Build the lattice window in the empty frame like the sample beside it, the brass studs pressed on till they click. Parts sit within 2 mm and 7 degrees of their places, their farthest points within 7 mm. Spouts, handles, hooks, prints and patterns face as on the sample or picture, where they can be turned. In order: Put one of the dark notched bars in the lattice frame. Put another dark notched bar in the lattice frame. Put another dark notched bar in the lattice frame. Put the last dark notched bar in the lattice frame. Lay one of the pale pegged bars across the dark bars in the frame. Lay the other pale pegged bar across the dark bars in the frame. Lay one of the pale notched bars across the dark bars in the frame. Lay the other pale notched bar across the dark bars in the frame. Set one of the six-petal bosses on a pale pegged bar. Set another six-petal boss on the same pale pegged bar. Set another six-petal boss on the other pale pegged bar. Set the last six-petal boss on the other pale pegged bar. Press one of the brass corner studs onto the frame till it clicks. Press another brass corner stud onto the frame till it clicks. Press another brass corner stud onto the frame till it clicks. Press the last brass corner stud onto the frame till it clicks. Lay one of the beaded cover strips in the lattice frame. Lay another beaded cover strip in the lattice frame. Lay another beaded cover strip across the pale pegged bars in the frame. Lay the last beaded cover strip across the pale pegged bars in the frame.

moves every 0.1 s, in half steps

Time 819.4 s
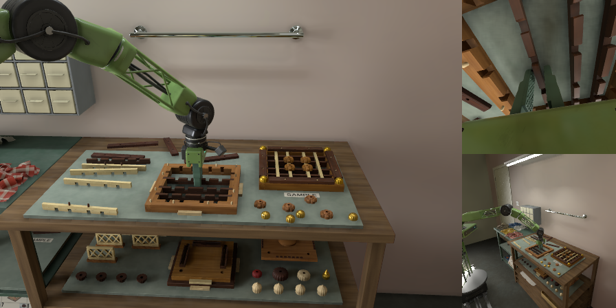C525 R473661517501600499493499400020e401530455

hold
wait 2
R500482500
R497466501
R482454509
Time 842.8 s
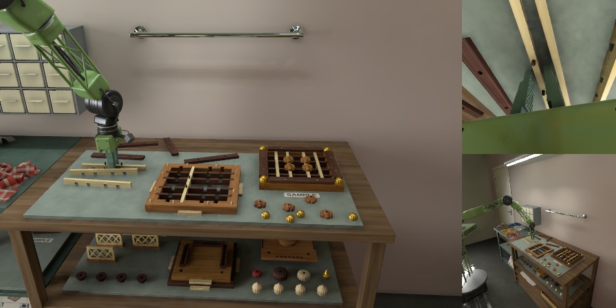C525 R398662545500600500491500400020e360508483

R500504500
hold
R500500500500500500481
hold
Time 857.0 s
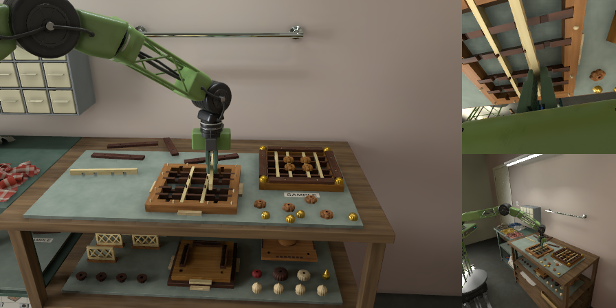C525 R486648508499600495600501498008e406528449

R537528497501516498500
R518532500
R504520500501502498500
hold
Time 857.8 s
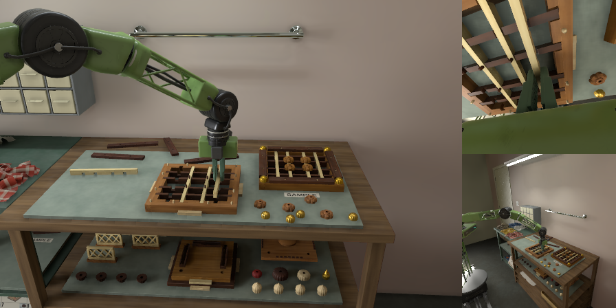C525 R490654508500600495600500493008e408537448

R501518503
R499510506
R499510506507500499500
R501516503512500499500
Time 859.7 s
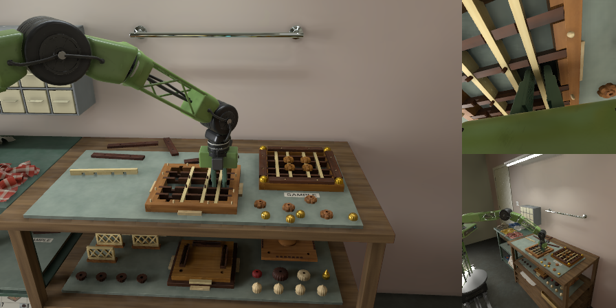C525 R490661509500600501600500493020e410541447

R498482499
R495464502
R480450506500508500500
R459454512499516502500
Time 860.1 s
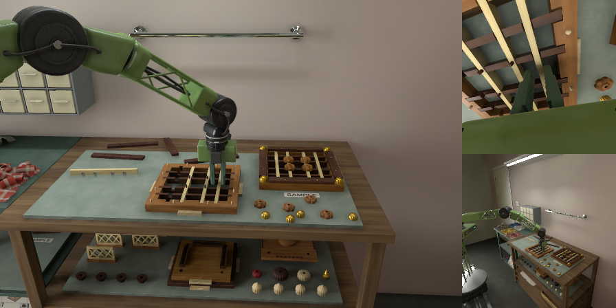C525 R488655509500600501600500491020e408534448

R432464517499526502500
R415478522500534500500
R405490524500538500500
R402496525499538502500
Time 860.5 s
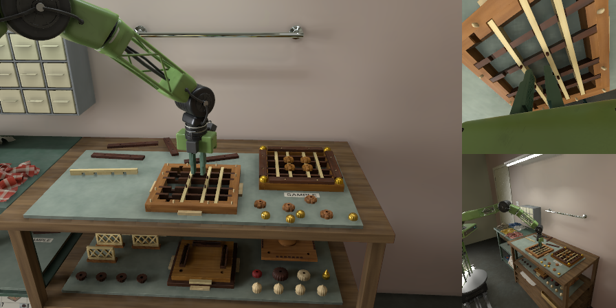C525 R471650514500600501595500468020e400518452

R405500524499538502500
R404500526499538502500
R402500525499538502500
R405500524499538502500
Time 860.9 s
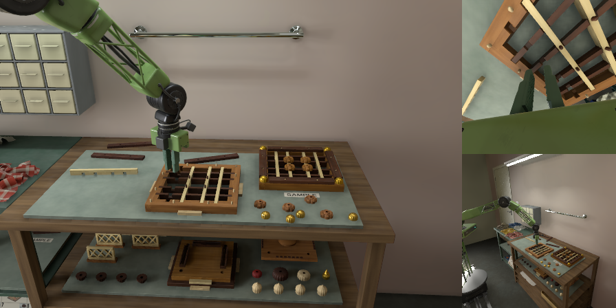C525 R450650519500600501582501443020e390508459

R405500524499538502500
R405500524500538500500
R404500526500538500500
R404500526499538502500
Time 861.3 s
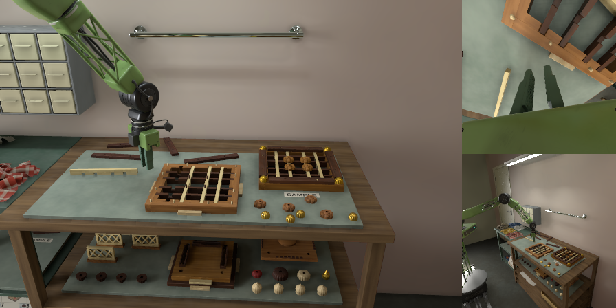C525 R430650524500600501562501422020e379500465

R404500526499538502500
R404498526500536500500
R403500523499536502500
R405500524499538502500
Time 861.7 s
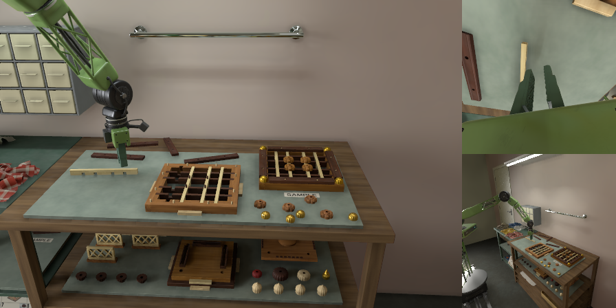C525 R409650529500600501539501408020e367495472

R404500526500538500500
R406500526500538500500
R412500523499534502500
R425502518499530502500
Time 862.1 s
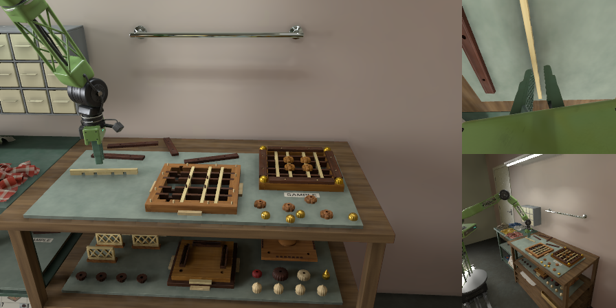C525 R389650535500600501512501401020e355491478

R450508512500520500500
R472514507500510500500
R489512504499504502500
hold
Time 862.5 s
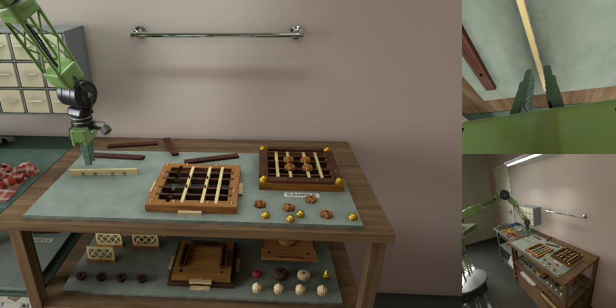C525 R382652537500600500502500400020e351492481

R500500500500500500500
hold
hold
R515502501
R530504501
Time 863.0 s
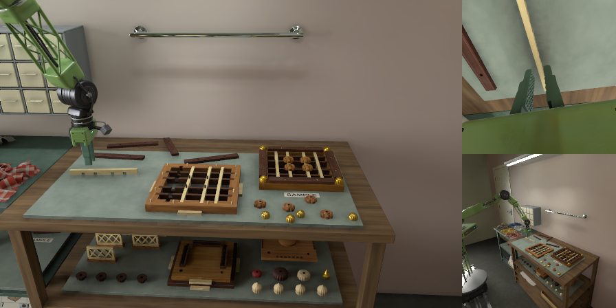C525 R383652537500600500502500400020e351492481

R542510500
R544514501
R533520500
R520524500
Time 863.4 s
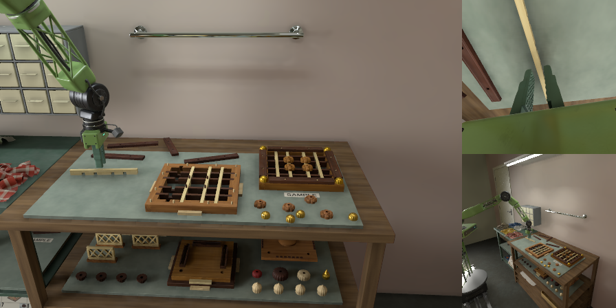C525 R391655537500600500502500400020e357497480

R508526502
R504528500
R500528500
R500522500
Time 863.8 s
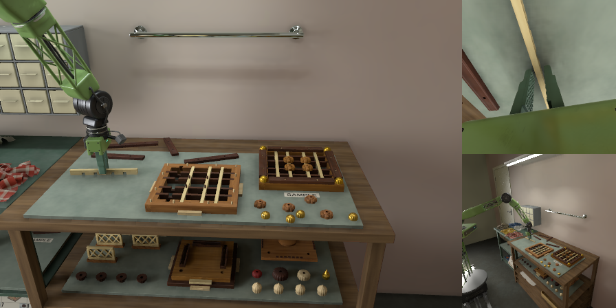C525 R392661537500600500502500400020e358502482

R500514500
hold
hold
R500500500498500499481
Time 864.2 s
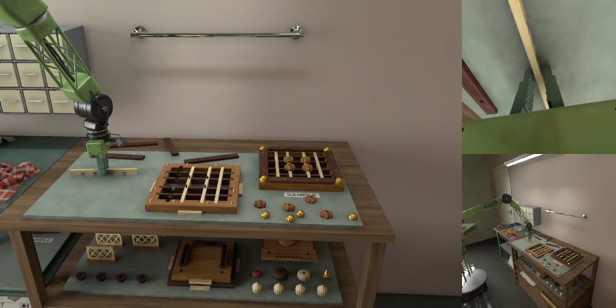C525 R392662537500600500502500400020e358503482

hold
hold
hold
hold
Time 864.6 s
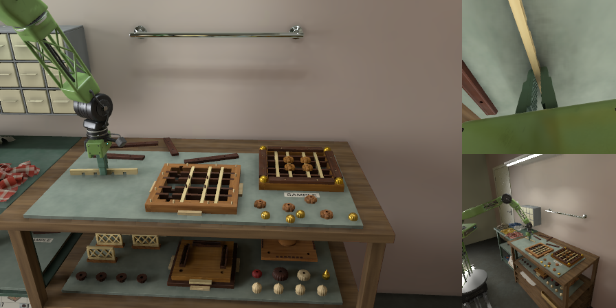C525 R392662537500600499502499400009e358503482

hold
hold
hold
R500480500
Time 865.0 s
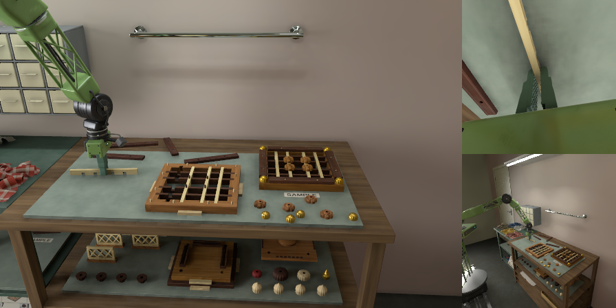C525 R392662537500600499502499400008e358503482

R500462500
R509448495500494500500
R521448492500486500500
R538456485500476500500
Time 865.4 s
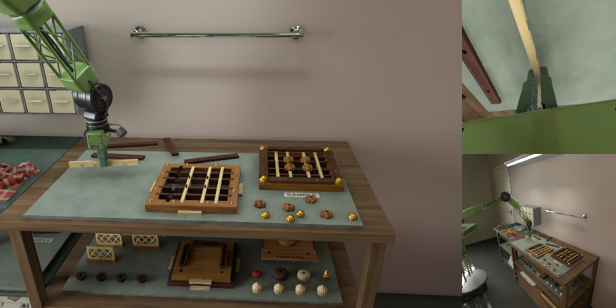C525 R394653536500600500507500400008e358496479

R550472477497466501500
R558486476497462501500
R557492478497462501500
R555494477498462499500
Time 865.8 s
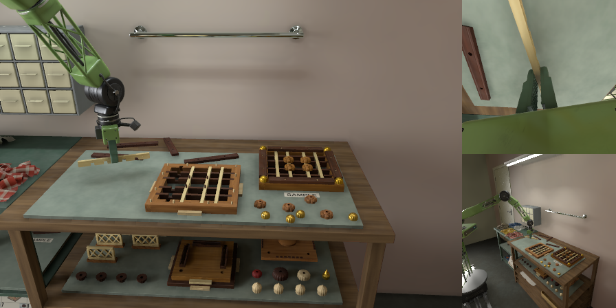C525 R406649531500600498533498406008e364494474

R555498477498462499500
R556500475500464500500
R558500476499464502500
R555500477497462501500
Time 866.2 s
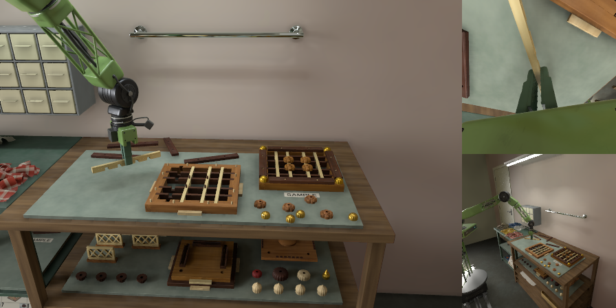C525 R418648526500600497557498418008e372496469

R555502477497462501500
R555502477499462502500
R558500476499464502500
R556500475499464502500
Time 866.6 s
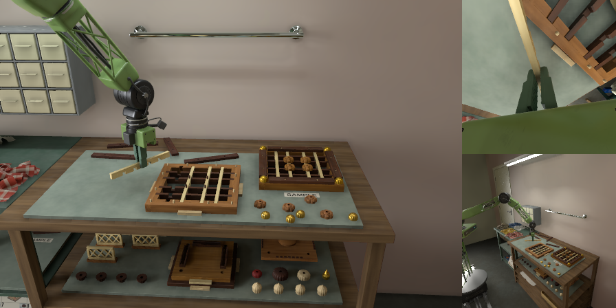C525 R430648521500600496578498438008e379499465

R555500477498462499500
R558500476498462499500
R555500477499462502500
R558500476499462502500
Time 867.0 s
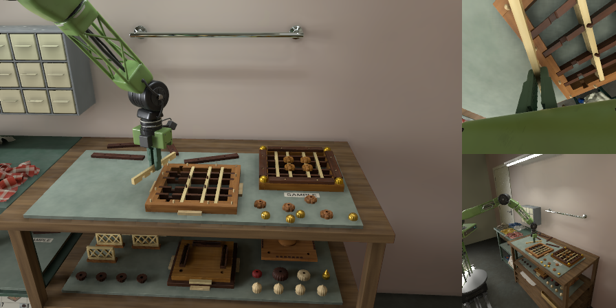C525 R442648516500600495592498462008e385503461

R556502475499464502500
R552504478497464501500
R550508479497466501500
R533520487499478502500
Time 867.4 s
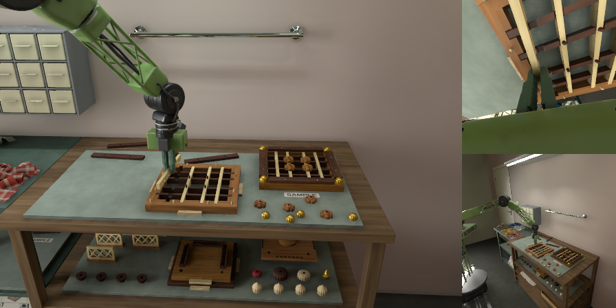C525 R453649511500600494599499488008e392507457

R519528493500490500500
R506520496500496500500
hold
R500498500
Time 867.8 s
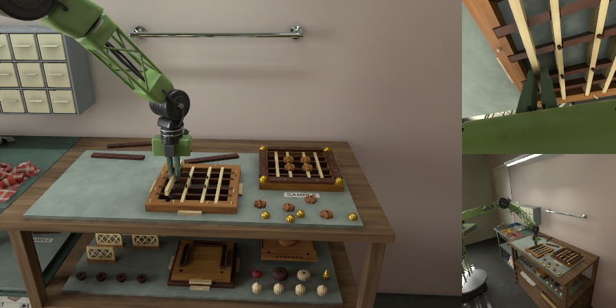C525 R455653510500600494600500493008e394511456

hold
hold
hold
R500508500
R499518502
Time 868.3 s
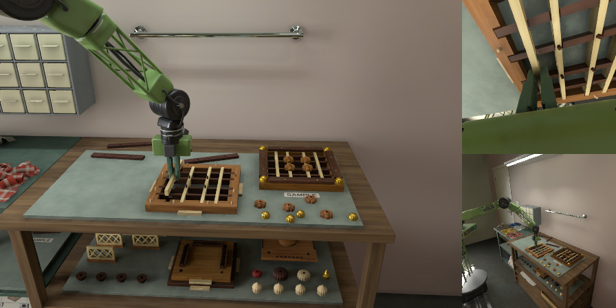C525 R455654510500600494600500493008e394511457

R500518504
R499512506502500501500
R500510504506500501500
R501514503512500499500
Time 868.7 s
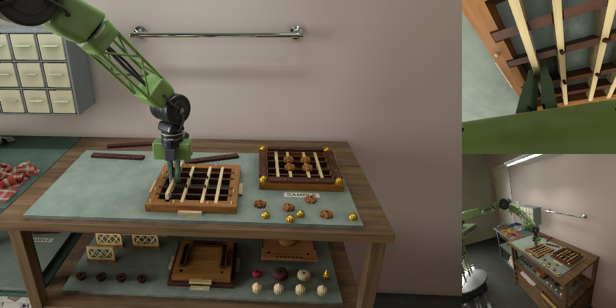C525 R455657511499600496600500493008e394514457

R500518500509500500500
R501524498
R498532499
R498536499
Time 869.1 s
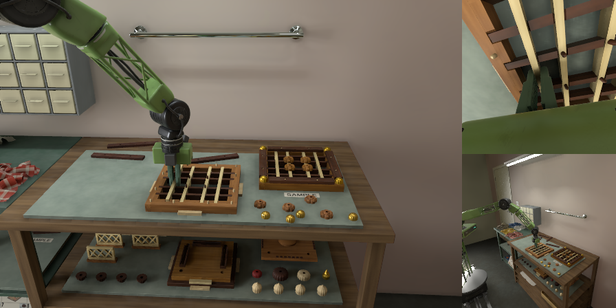C525 R455660511500600500600500493008e395515456

R498528499
R502502501
hold
hold
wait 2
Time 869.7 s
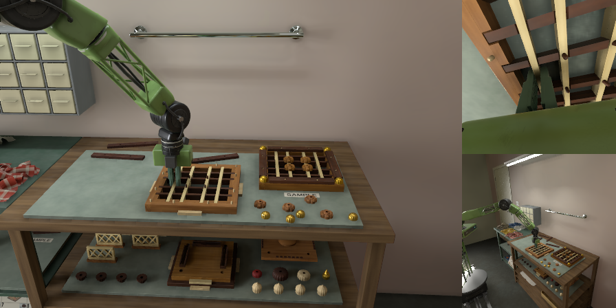C525 R455661511500600500600500493008e396516456

R500500500500500500511
hold
hold
hold
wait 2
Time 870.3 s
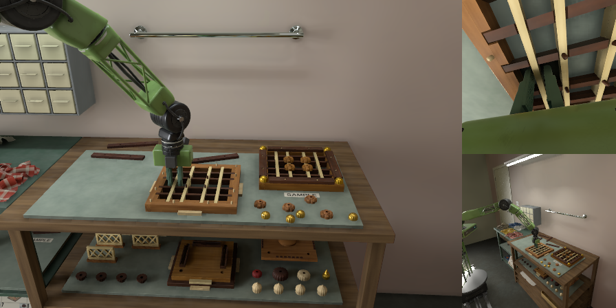C525 R456661511500600500600500493020e396516456

hold
R500486500
R500470500
R500450500
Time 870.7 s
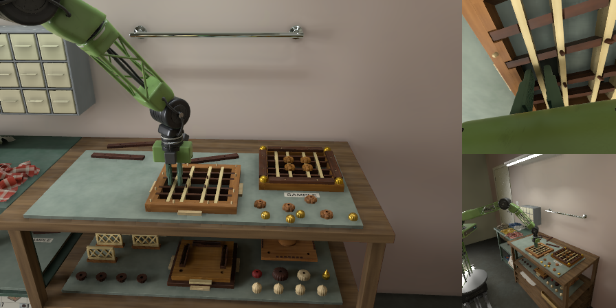C525 R455657511500600500600500493020e395513456

R500442500
R500450500
R500464500
R500484500
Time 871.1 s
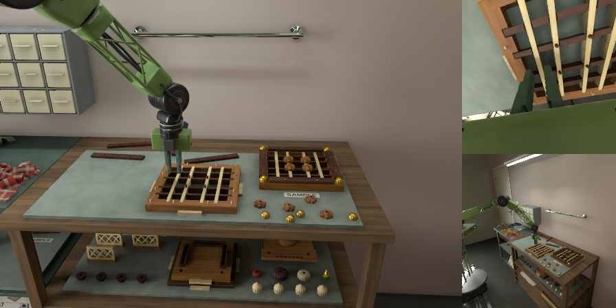C525 R455647511500600500600500493020e393506454

hold
hold
hold
B502498499
B507490497
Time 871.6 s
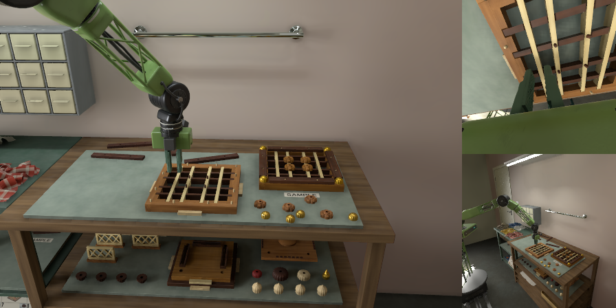C525 R456647511500600500600500493020e394505454

B515479495
B524469492
B530460490
B535454488
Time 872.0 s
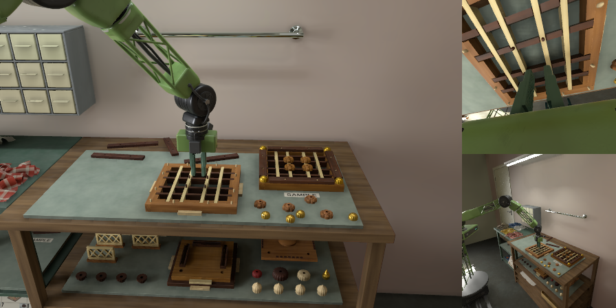C525 R478647505500600500600500490020e411505450

B538451487
B539450487
B539452487
B536456488
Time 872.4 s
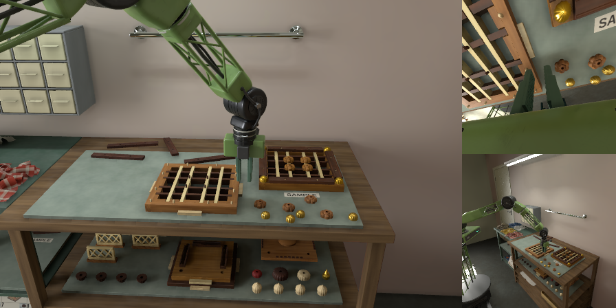C525 R512647495499600500599500486020e442505443

B531462489
B525470492
B517480494
B509491497
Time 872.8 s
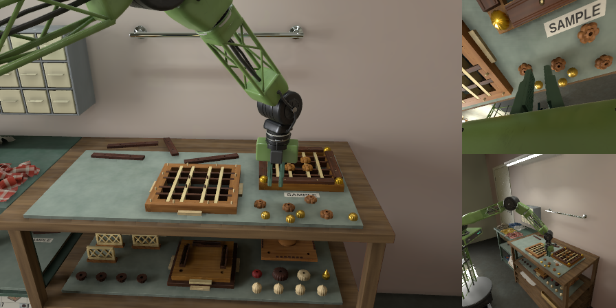C525 R531647489499600500599501484020e463505438

hold
hold
hold
hold
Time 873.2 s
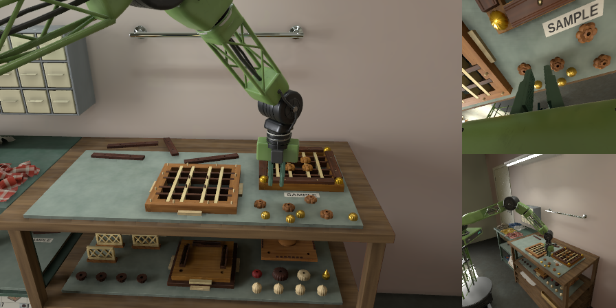C525 R531647489500600500599500484020e464505438

hold
hold
R482500496500504500524
R464502492500506500500
R450510490500508500500
